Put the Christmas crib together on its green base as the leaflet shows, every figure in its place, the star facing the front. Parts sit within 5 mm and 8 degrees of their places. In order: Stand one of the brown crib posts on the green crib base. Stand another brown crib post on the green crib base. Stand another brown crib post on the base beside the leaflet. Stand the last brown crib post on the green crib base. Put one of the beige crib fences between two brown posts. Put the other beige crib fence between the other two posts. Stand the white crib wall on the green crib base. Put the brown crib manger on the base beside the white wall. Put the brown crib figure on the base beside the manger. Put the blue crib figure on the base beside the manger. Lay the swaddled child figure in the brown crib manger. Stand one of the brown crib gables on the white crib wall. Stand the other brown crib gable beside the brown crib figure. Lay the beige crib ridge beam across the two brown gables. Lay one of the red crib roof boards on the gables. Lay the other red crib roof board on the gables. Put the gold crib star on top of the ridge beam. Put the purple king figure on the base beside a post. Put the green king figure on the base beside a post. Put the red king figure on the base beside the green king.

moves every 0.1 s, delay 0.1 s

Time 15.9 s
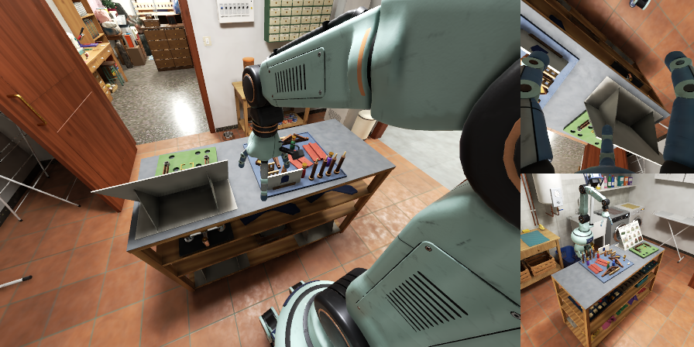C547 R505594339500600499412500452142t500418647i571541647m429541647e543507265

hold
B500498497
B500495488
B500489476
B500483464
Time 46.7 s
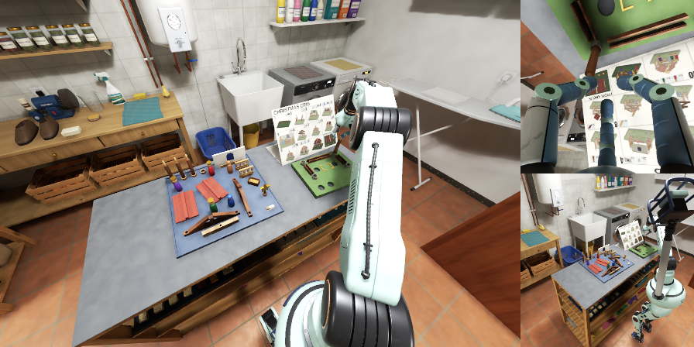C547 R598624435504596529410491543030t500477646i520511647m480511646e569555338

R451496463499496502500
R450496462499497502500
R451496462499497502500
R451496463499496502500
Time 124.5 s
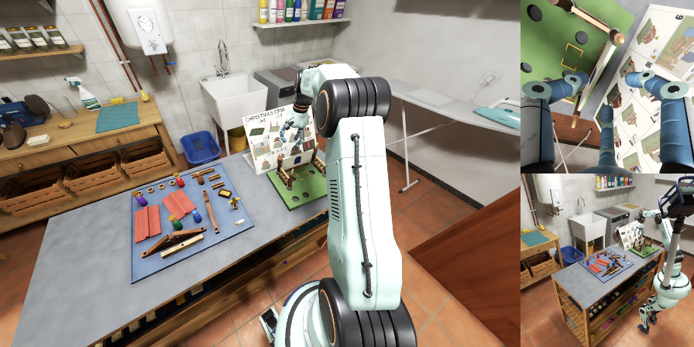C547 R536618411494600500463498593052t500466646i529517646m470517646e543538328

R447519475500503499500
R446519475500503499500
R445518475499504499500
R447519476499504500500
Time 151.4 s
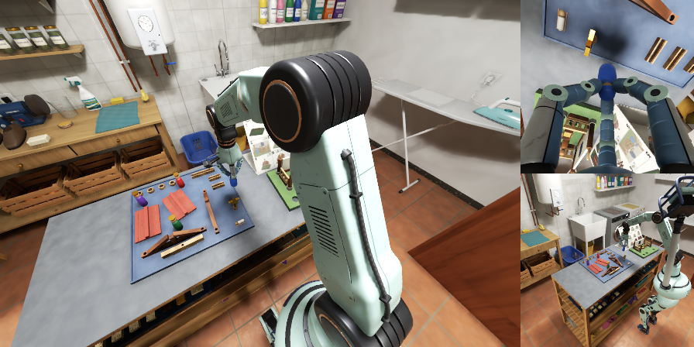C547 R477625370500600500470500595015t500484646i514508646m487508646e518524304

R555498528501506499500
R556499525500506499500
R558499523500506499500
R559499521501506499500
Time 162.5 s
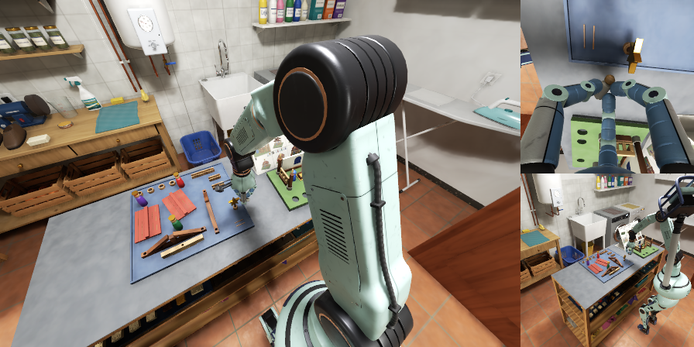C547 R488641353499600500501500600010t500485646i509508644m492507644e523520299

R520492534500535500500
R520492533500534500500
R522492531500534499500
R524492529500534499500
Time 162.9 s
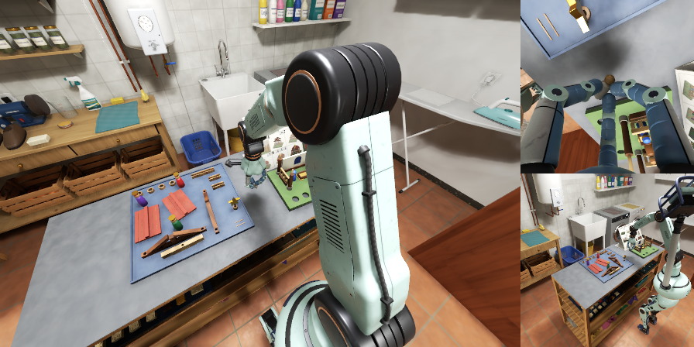C547 R497637368499600499552501586010t500485646i509508644m492507644e525523305

R525491528501534500500
R526492525501533500500
R528492523500534499500
R530492520500534499500
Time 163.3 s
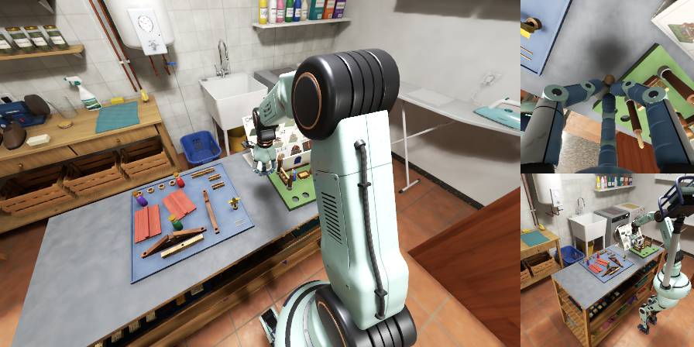C547 R506634379499600499584501554010t500485646i509508644m492507644e529525311

R532492518501535499500
R533491516501534500500
R536491515500534500500
R537492512500534499500
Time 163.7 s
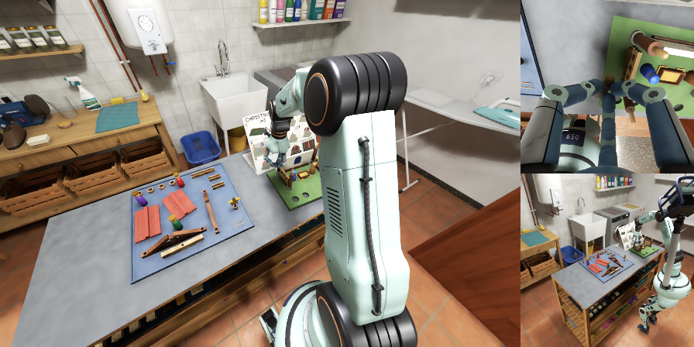C547 R519630388500600499600500505010t500485646i509508644m492507644e534526314

R537492511500534499500
R537491510500533500500
R538493510500534500500
R538496510500534499500
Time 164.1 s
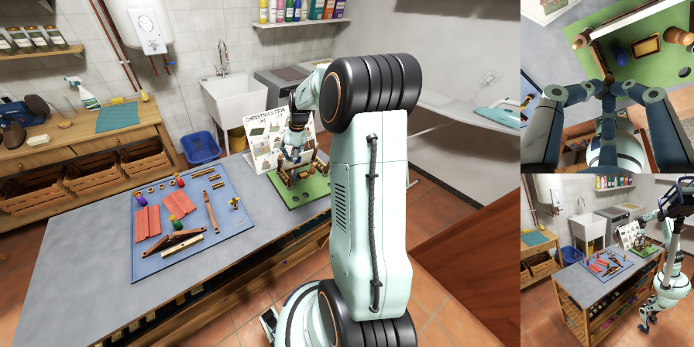C547 R538626394499600499586500449010t500485646i509508644m492507644e541527316

R537506510500533499500
R535519510500531499500
R524538507500522500500
R511551503501511500500
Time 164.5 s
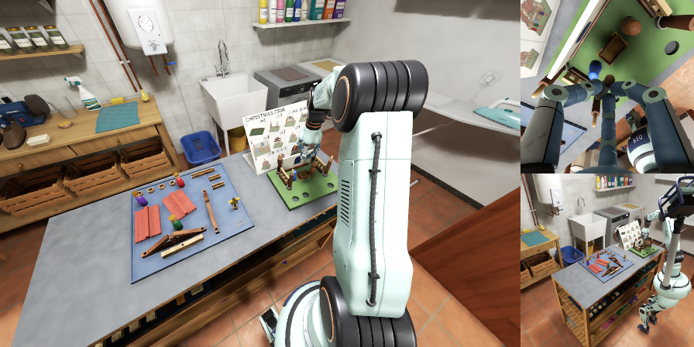C547 R552627398499600499555499416010t500485646i509508644m492507644e547530321

R504547501
R500535500
R499518500
hold
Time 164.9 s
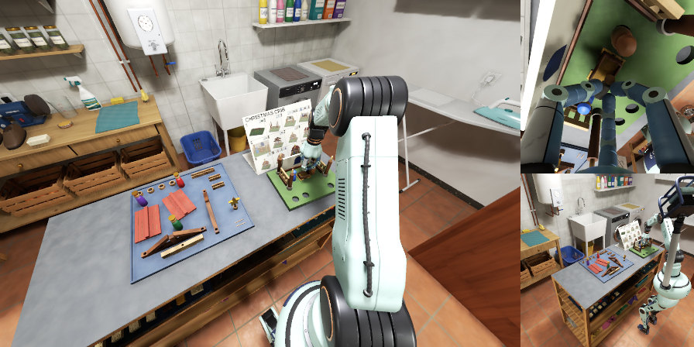C547 R557646399499600499541500409010t500485646i509508644m492507644e549538328

R500500499
hold
hold
hold
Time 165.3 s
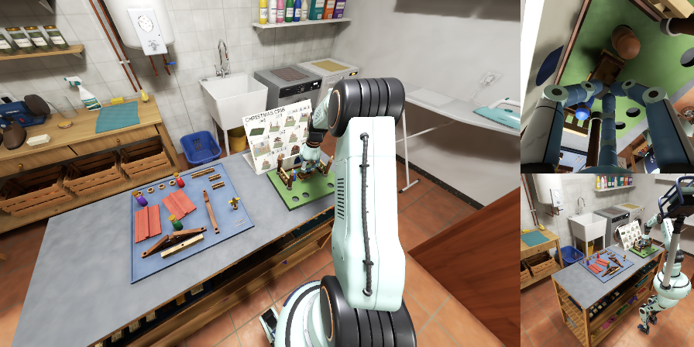C547 R557649399499600500541500409010t500485646i509508644m492507644e549538328

R500501500
R500504501500501499500
R499506501
R499506501
R500506500
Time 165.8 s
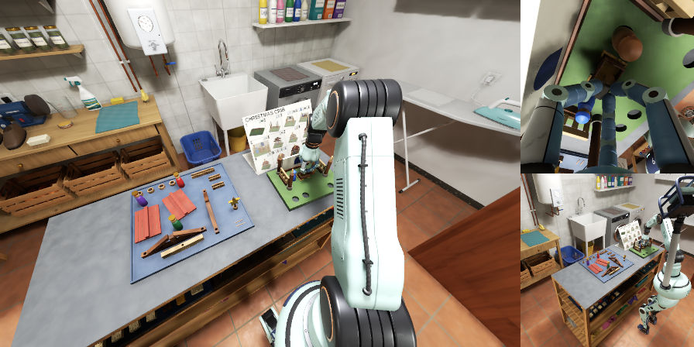C547 R557651399500600500540500409010t500485646i509508644m492507644e549539329

R501506500
R500505500
R500505500
R500504500
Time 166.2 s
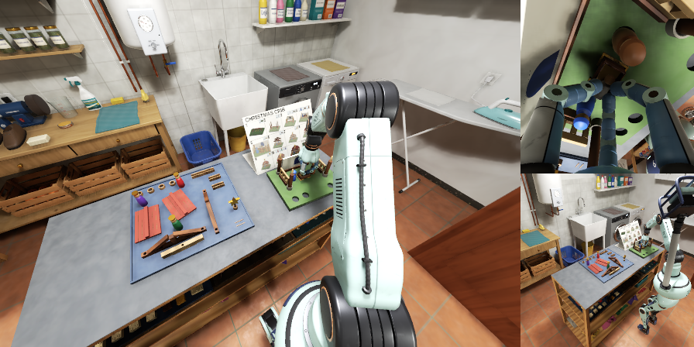C547 R557653400500600500540500409010t500485646i509508644m492507644e549540330

R500502500
hold
hold
Rt500504499m500498500
Rt500500499i503500501m496500501
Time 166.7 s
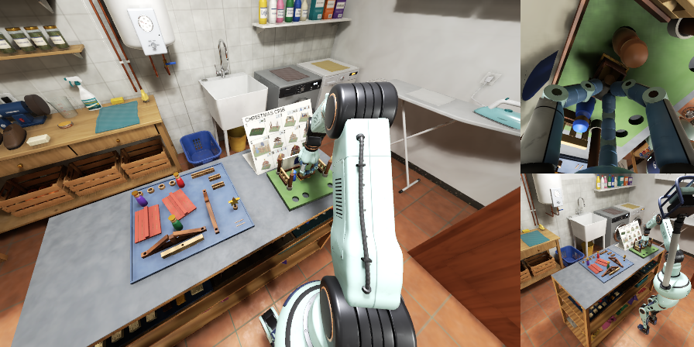C547 R557654400500600500540500409010t500485646i509508644m492507644e549540330

Rt500496501i508502502m492502502
Rt500495501i509503502m491503502
Rt500495501m493503502
hold
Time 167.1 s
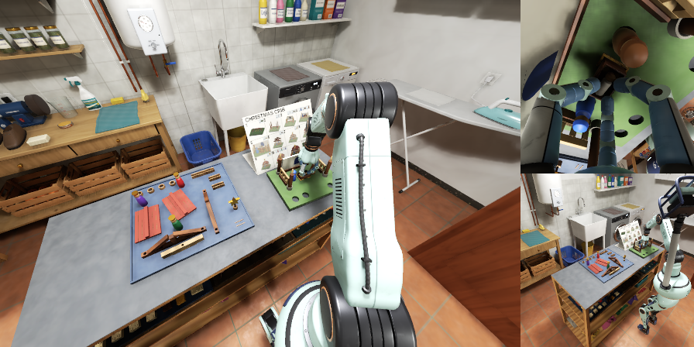C547 R557654400500600500540500409022t500481647i516510646m484510646e549540330

Rt500499500
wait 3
R500497499
R499494498499501501500
R499495498
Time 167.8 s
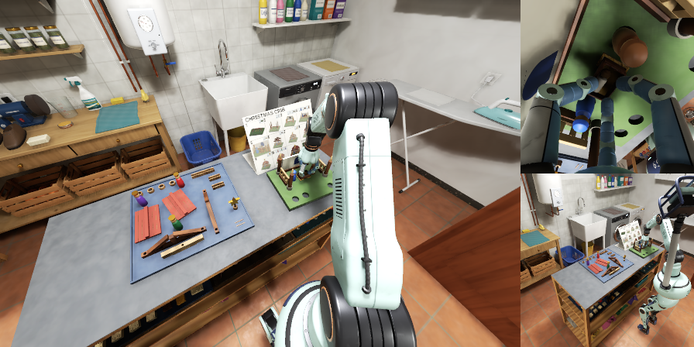C547 R557654399500600500540500409027t500479647i518511647m482511647e549540330

hold
hold
R500503500
R500506500501501500500
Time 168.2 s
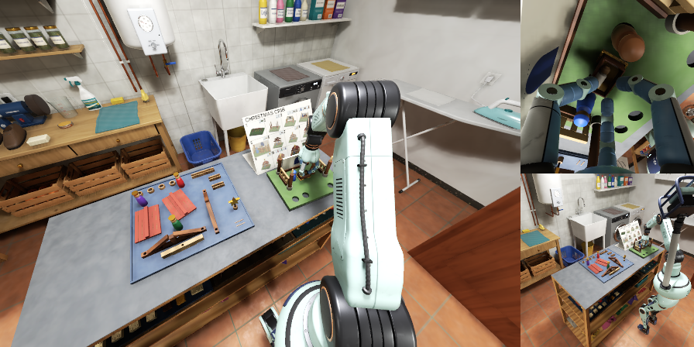C547 R557653399499600499540499408027t500479647i518511647m482511647e549540329

R500506499
R500503498
R501501498
R501501497
